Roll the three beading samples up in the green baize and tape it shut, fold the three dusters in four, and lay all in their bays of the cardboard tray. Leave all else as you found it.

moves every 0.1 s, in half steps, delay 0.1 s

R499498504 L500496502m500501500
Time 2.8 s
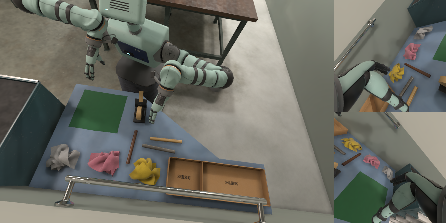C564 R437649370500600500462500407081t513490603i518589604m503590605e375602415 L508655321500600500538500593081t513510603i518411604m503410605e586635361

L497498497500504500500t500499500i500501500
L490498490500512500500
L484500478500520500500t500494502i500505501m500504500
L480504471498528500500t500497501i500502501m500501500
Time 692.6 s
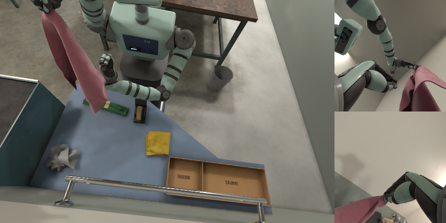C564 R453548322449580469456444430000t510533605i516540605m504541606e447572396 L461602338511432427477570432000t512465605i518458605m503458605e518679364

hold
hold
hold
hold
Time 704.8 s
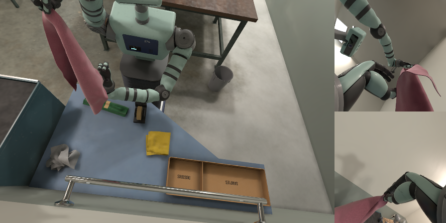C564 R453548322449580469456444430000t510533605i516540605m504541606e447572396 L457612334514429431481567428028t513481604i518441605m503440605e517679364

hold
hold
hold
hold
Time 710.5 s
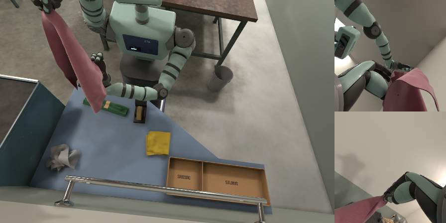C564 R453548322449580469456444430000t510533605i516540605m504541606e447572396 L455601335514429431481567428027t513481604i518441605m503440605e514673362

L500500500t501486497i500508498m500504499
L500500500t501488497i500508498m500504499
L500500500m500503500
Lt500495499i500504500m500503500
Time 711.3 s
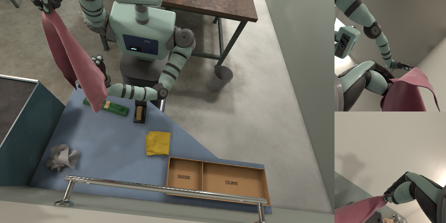C564 R453548322449580469456444430000t510533605i516540605m504541606e447572396 L455602334514429431481567428002t514464601i518452603m504448604e514673362

Lt500497499m500502500
Lt500497499i499504499
Lt500497499m500501500
Lt500496499
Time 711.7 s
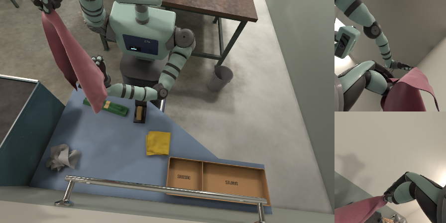C564 R453548322449580469456444430000t510533605i516540605m504541606e447572396 L455602334514429431481567428000t514463601i518452603m504450603e514673362

Lm500501500
Li500505499m500501500
Lm500501500
Lt501495498m500501500
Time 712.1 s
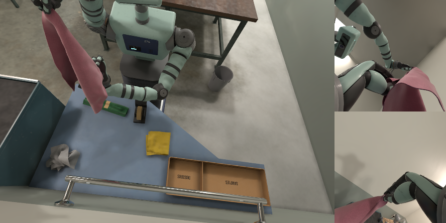C564 R453548322449580469456444430000t510533605i516540605m504541606e447572396 L455602334514429431481567428000t513463602i517452604m504451603e514673362

Li500506498m500501500
Lm500501500
hold
Lt500494498m500501500
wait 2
L505496505
L508494508
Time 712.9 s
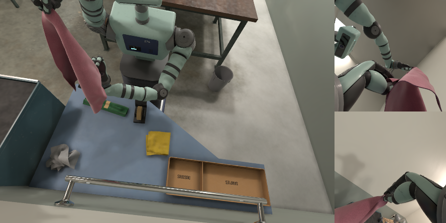C564 R453548322449580469456444430000t510533605i516540605m504541606e447572396 L455602334514429431481567428000t514463602i518452604m504453603e514673362

L514490511
L517488514
L520488513
L520490511
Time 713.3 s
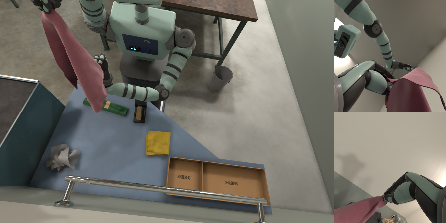C564 R453548322449580469456444430000t510533605i516540605m504541606e447572396 L457601336513429430481567428000t513463602i518452604m504453603e516674361

Lm500501500
L503496505
hold
hold
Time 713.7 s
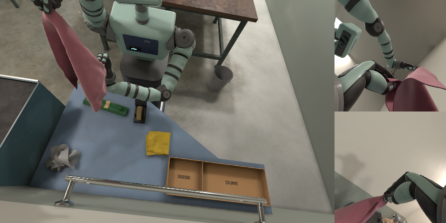C564 R453548322449580469456444430000t510533605i516540605m504541606e447572396 L460600337513429430481567428000t513462602i518452604m504454604e518674361

Li499507498
hold
Lt501494498
hold
hold
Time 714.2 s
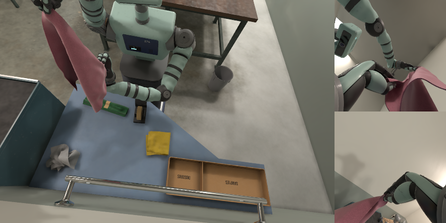C564 R453548322449580469456444430000t510533605i516540605m504541606e447572396 L460600337514429431481567428000t513463602i517453605m504454604e518674361

Lm500501500
hold
hold
Li500507497
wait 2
Lt501493498
R499498504 L502496502500500498500
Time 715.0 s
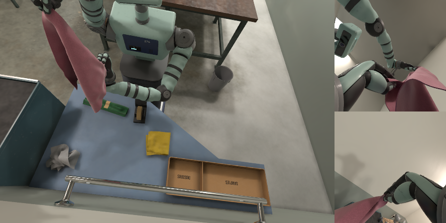C564 R453548322449580469456444430000t510533605i516540605m504541606e447572396 L460600337514429431481567428000t513462602i517453605m503454604e518674361

R495500503500498498500 L508496502507502495500
R491504502501494496500 L516494500514506493500i500508497m500502499
R485508501501492494500 L521492499521508488500
R482512500502492492500 L525492497524508485500
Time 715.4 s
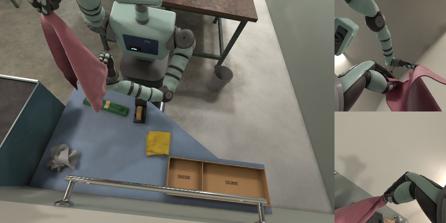C564 R452549321451581468457445428000t510533605i516540605m504541606e443571396 L462599336508435425482573434000t513462602i518452605m503454604e521676360

R482516500500492492500 L526494495526510485500
R484518500500490492500 L526494494526510485500t501493497
R482520500502490492500 L526494494526510485500e533512497
R482522498502490492500 L526494492526510485500e531508499
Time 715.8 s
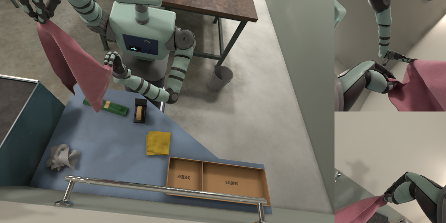C564 R448553321458584465459448425000t510533605i516540605m504541606e431569397 L467599334495451413488587452000t513462602i518452605m503454604e529680360

R482526496502488490500 L525494491525512487500e524510501
R482528498503486488500 L525494489527514490500e520508502
R480534496503484488500 L525498487527514490500
R479540495503484488500 L526500485526516492500
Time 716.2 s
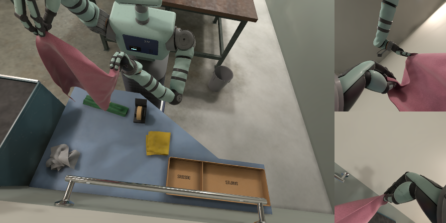C564 R444560319468587462463452421000t510533605i516540604m504541606e419570397 L472599331482471406493596472000t513462602i518452605m503454604e535682360

R480546496503484488500 L525502481526516494500
R482548496503482486500 L523504480526516494500
R483548494503482486500 L521504480526516492500
R482546496503484488500 L518504482528516494500
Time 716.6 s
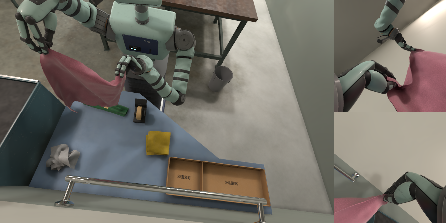C564 R440572317481590460470456416000t510533605i516540604m504541606e404575396 L477601326469492405497600492000t513462602i518452605m503454604e539683360

R486542499505486489500 L514506485529514498500
R488540499504490491500 L511506488528512502500e497494497
R488540499504492491500 L509506488529512507500e490496498
R490540500506492491500 L509508488531512507500
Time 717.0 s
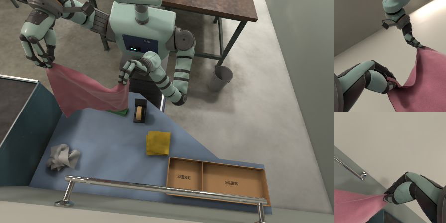C564 R437582316492591460475460412000t510533605i516540604m504541606e393581396 L479604322458512410498599514000t513462602i518452605m503454604e540682359

R490538498506492493500 L509510488529510507500
R490538498506492493500 L507510487529510507500
R490538500506492491500 L507512487529512507500e495490495
R492536500504494491500 L507512489529510507500e510484490
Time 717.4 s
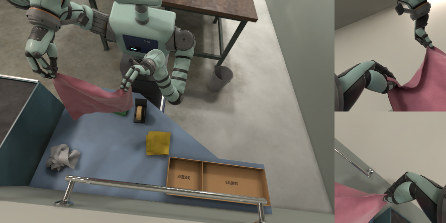C564 R435592316500593464478465409000t510533605i516540604m504541606e386586396 L480607319449530419496593537000t513462602i518452605m503454604e536682360

R492536500504494493500 L509512488529510507500e504486493
R494538501506492493500 L509512488531512507500e504488493
R494538501506492491500 L507516487531510507500e510486490
R492538500506492493500 L507516487529510507500e504490493
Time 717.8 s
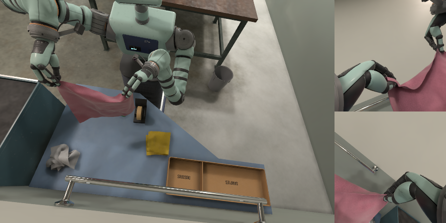C564 R433601315508594468481469407000t510533605i516539604m504541606e381591397 L481612316441545433495581558000t514462602i518452605m503454604e537679358

R494540501506494493500 L507516487530510505500e493492496
R496538501504496493500 L505516487531508501500
R498538502503496495500 L505516489530506496500
R496538501505496495500 L507518489530506494500e505478487
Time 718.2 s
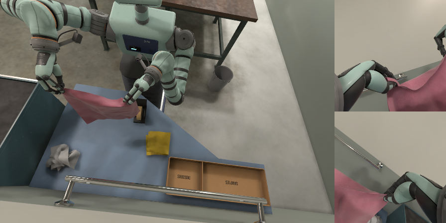C564 R431610315514595471483473405000t510533605i516539604m504541606e376596398 L482617313436558449498565576000t514462602i518452605m503454604e536676357

R496538499505496495500 L505520487532506493500e520472482
R498540500505496495500 L507522485532504493500e513474487
R498540502505496495500 L507524487532504493500
R498538502505496495500 L505526489532506493500
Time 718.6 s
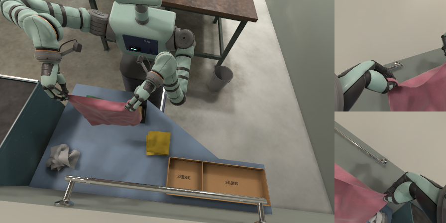C564 R431620314519595475485478404000t510533605i516539604m504541606e373600398 L483623310438571468505545589000t514462602i518452605m503454604e537671354

R500538502505496495500 L503526488530506494500
R500536502505496495500 L505524489528506494500
R500528502505496495500 L504520493524504495500
R500518502 L505512497515502497500
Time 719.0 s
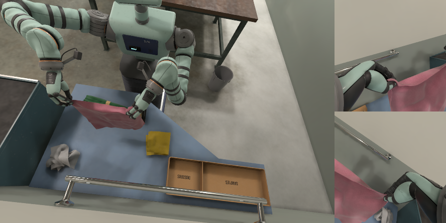C564 R430629314523595480487482402000t510533605i515539604m504541606e370604399 L483629308440579488511523597000t514462602i518452605m503454604e537668352

R501506504 L504504499507502497500
hold
hold
hold
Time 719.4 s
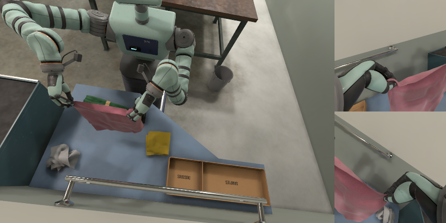C564 R430631315524595480488483402000t510533605i515539604m504541606e370605399 L484631307441581493512518598000t514462602i518452605m503454604e538667352

hold
hold
R502496500
R502496498
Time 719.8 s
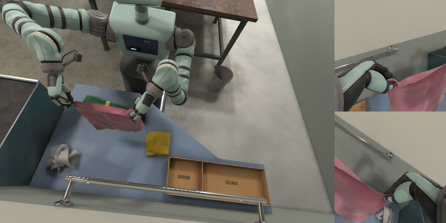C564 R430631315524595481488483402000t510533605i515539604m504541606e370605399 L484631307441581493512518598000t514462602i518452605m503454604e538667352

hold
hold
hold
hold
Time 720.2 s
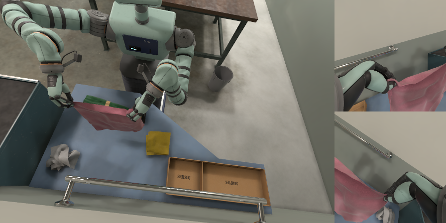C564 R430631314524595481488483402000t510533605i515539604m504541606e370605398 L484631307441581493512518598000t514462602i518452605m503454604e538667352

R502502502 L502502502e517500496
R502518500e496538483 L500518500e566496482
R503538497502500500500e492572470 L503536497502500500500e603492472
R503546497e491582467 L505546495e607486473
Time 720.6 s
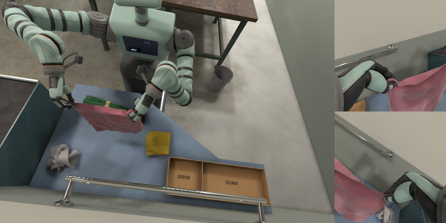C564 R430634314524595481488483402000t510533605i515539604m504541606e369609397 L483634307442581492512518598000t514462602i518452605m503454604e545667350

R502538498e492578474 L504538499e597476479
R501522506498500500500e493566478 L503522507e580462483
R501504513e496544483 L503502513e564448496
R502492511498500500500e500520490 L504488511e540454505
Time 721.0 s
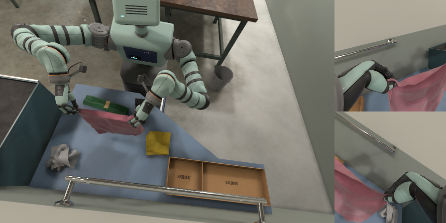C564 R430643313524595481488484402000t510533605i515539604m504542606e367625392 L483644306442581493512516598000t513462602i518452605m503454604e566662345

R503490507 L504486509498500502500
hold
hold
hold
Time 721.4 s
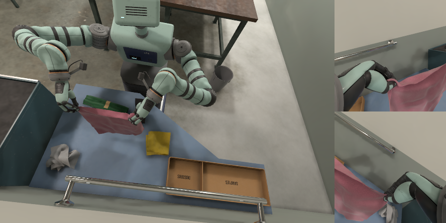C564 R430641315524595480488483402000t510533605i515539604m504541606e367627391 L484642308441580492511518598000t513462602i518452605m503454604e571655346

L500498500
hold
hold
hold
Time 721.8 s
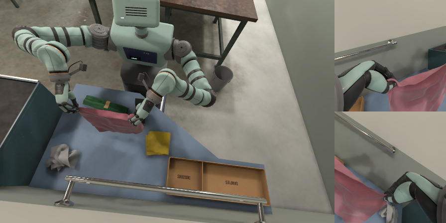C564 R430642314524595480488483402000t510533605i515539604m504542606e367627391 L484642307441580492511518598000t513462602i518452605m503454604e571655346

hold
hold
hold
hold
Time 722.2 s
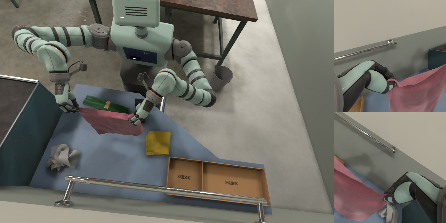C564 R430642314524595480488483402000t510533605i515539604m504542606e367627391 L484642307441580492511518598000t513462602i518452605m503454604e571656346

hold
hold
hold
hold
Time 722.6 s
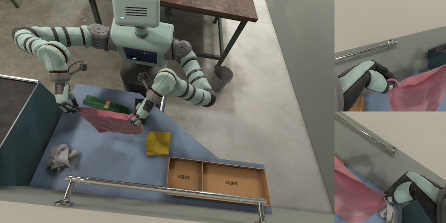C564 R430642314524595480488483402000t510533605i515539604m504542606e367627391 L484642307441580492511518598000t513462602i518452605m503454604e571656346

hold
hold
hold
hold
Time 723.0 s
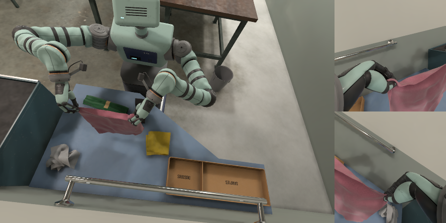C564 R430642314524595480488483402000t510533605i515539604m504542606e367627391 L484642307441580492511518598000t513462602i518452605m503454604e571656346

hold
hold
hold
hold
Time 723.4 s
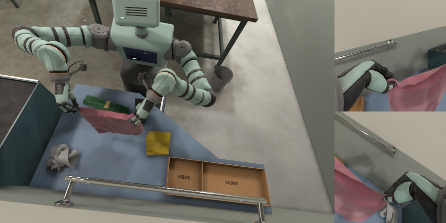C564 R430642314524595480488483402000t510533605i515539604m504542606e367627391 L484642307441580492511518598000t513462602i518452605m503454604e571656346

hold
hold
hold
R495508511 L497512512500500498500
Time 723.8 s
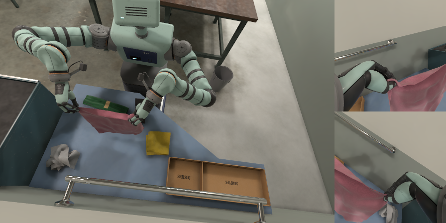C564 R430642314524595480488483402000t510533605i515539604m504542606e367627391 L484642307441580492511518598000t513462602i518452605m503454604e571656346

R489522522502500502500 L491528521503500497500
R485534523503500503500 L487542522503500497500
R482544518505500503500 L486552517503500497500
R485546511505500505500 L488554510503500495500
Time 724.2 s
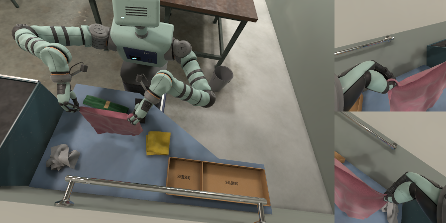C564 R427648318523596482488484402000t510533605i515539604m504542606e364629394 L482650311443582494512516598000t513462602i518452605m503454604e572658346

R491546502 L491550502
R493546484500500502500 L495548487500500498500
R495546468498500502500 L494544470497500497500
R497544460496500501500 L495544460495500497500
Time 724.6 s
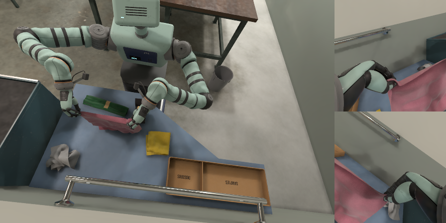C564 R425659316521596483488485402000t510533605i515539604m504542606e362633396 L479662309445583494512515598000t513462602i518452605m503454604e571665347

R495544456494500501500 L497544458494500499500
R495542458491500502500 L497540460492500498500
R497540460491500502500 L497538460490498498500
R497540458492500500500 L497540460492498498500
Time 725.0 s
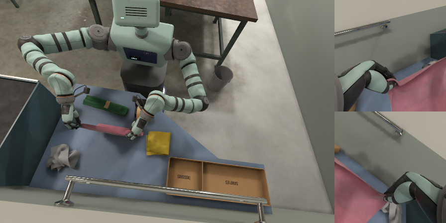C564 R423670306520596479489481403000t510533605i515539604m504542606e364639391 L478672299447584490513519597000t513462602i518452605m503454604e569672347

R495540458492500500500 L495540458492498498500
R495540456494500501500 L495538456493498496500
R495540456494500501500 L495536456495500497500
R495538456494502501500 L495534456494500499500
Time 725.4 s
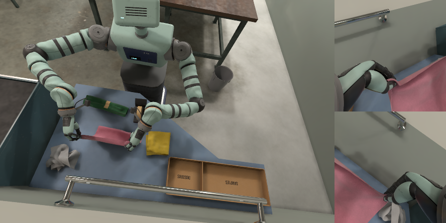C564 R422680295520595475489476403000t510533605i516539604m504542606e366647386 L477682289449585486512524596000t513462602i518452605m503454604e565678348

R497534456 L497532456494498499500
R497526467496500501500 L497524467497498497500
R499516477 L499516477497498497500
R500506490
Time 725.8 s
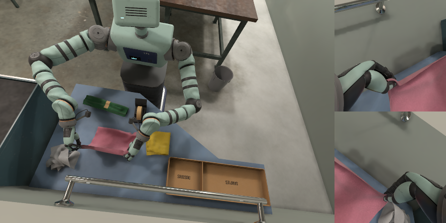C564 R421687286519594472489474404000t510533605i516539604m504541606e369653381 L476689280451585483513526596000t513462602i518452605m503454604e561680348

R500498500 L502498500
L502496502
R502496502498500500500
hold
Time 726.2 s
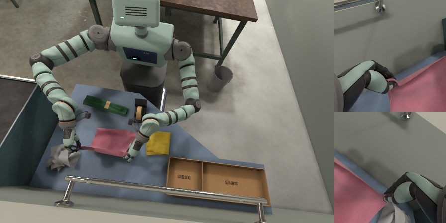C564 R421688286519594471489473404000t510533605i516539604m504541606e370654381 L476690279451585482512527596000t513462602i518452605m503454604e560681348

hold
hold
R501496496 L501496496
R502496490500500502500 L502496490498500502500
R503498484 L503498484
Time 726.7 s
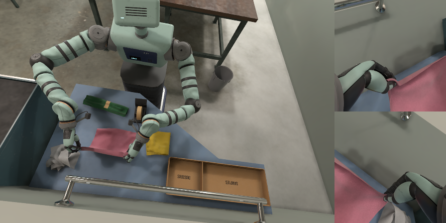C564 R421688285519594471489473404000t510533605i516539604m504541606e370654380 L476690278451585482512527596000t513462602i518452605m503454604e560681348

R503500478498502502500 L502500480
R503500476 L503500478498500500500
R501498478497500503500e520500482 L503498478
R501498478497500503500 L503498478498500502500
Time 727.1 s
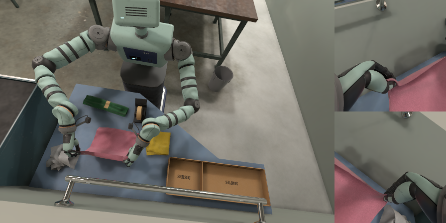C564 R421689280518594470488472405000t510533605i516539604m504541606e373655377 L476690273451585481512528595000t513462602i518452605m503454604e558680347

R503498478 L502498480
R503500478498500502500 L503500478498498500500
R501498478497502503500 L503500478496498499500
R502498484 L502498484
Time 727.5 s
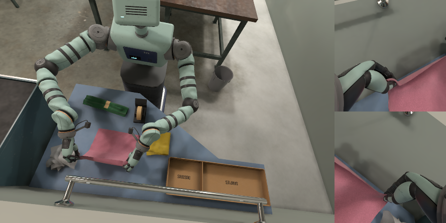C564 R422689274516594469489470405000t510533605i516539604m504541606e377655374 L476691268451585480512529595000t513462602i518452605m503454604e556678346

R502498490498500502500 L502498490
R503496497
hold
hold
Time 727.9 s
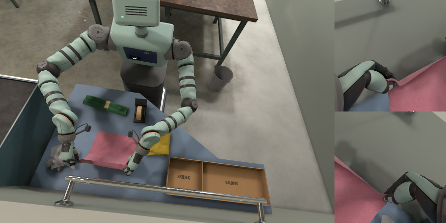C564 R422690271515594468489469405000t510533605i516539604m504541606e379656372 L476691265451584479511530595000t513462602i519452605m503454604e554678346

hold
R505496515 L506496512500502502500
R510498529 L511498523502502502500
R516500540500500502500 L515500532505500503500
R518502547 L518502539505502503500
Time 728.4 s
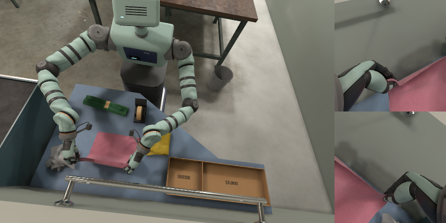C564 R423690274515593468489469406000t510533605i516539604m504541606e378656373 L477691267450584480512530595000t513462602i519452605m503454604e557679347

R518506547500502502500 L518510541505504503500
R517514545497502503500 L518516541505506505500
R515524544497500503500 L516522540505506505500
R513530542495500503500e489518512 L514528538505508505500
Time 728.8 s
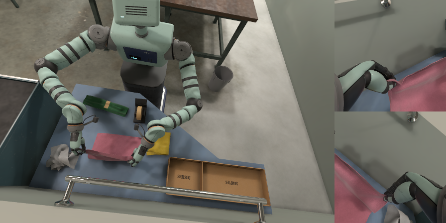C564 R426692284513593466488467406000t510533605i516539604m504541606e374658377 L481694276447583484513527595000t513462602i519452605m503454604e564683350

R511532541493500505500e489520512 L512530539503510505500
R509532543493500505500 L510528539503508505500
R507530543491500502500 L508526539503508505500
R507528543489500502500 L507526541503510503500
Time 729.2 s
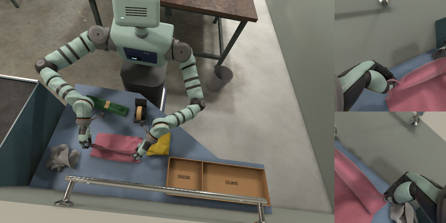C564 R429699293510592461489462408000t510533605i516539604m504541606e371662381 L483701284443581489518525595000t513462602i519452605m503454604e571688355

R506530544489502502500 L505524540503510503500
R505530544491500502500 L505524540502508502500
R506526546491500502500 L505520540500506502500
R506520546492500500500e491522521 L505516540500504502500
